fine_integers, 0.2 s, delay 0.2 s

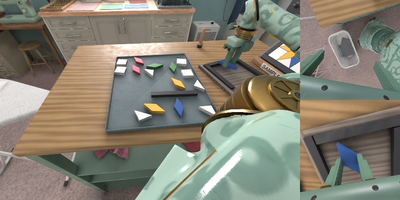R 195 -699 984, -1 0 -100, -49 -87 0, 32. L 385 76 1161, 1 -1 -100, -97 -26 0, 110. Base. Head -50 48. Camera 142 -61 1309, 43 -51 -74, -77 -64 0
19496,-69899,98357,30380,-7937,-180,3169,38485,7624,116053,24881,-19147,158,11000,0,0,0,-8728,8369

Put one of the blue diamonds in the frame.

19383,-69822,97561,30380,-7936,-177,2186,38474,7631,116053,24880,-19148,158,11000,3,9,2,-8723,8370
